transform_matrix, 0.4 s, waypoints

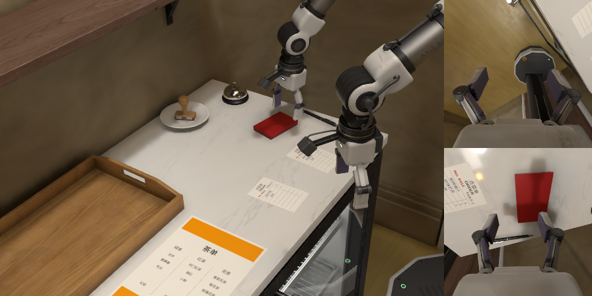R 573 -235 78, 5 -8 -100, 53 -84 10, 67. L 564 249 187, 0 0 -100, 0 -100 0, 96. Camera 883 1029 886, -8 -81 -58, -99 14 -6
right matrix: 0.847 0.529 0.051 0.573 0.531 -0.843 -0.081 -0.235 0.000 0.096 -0.995 0.078; gripper: 0.067
left matrix: 1.000 0.000 -0.003 0.564 0.000 -1.000 0.000 0.249 -0.003 0.000 -1.000 0.187; gripper: 0.096

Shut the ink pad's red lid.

right matrix: 0.846 0.533 0.000 0.565 0.533 -0.846 0.001 -0.235 0.001 -0.001 -1.000 0.111; gripper: 0.096
left matrix: 1.000 0.000 -0.001 0.564 0.000 -1.000 0.001 0.248 -0.001 -0.001 -1.000 0.187
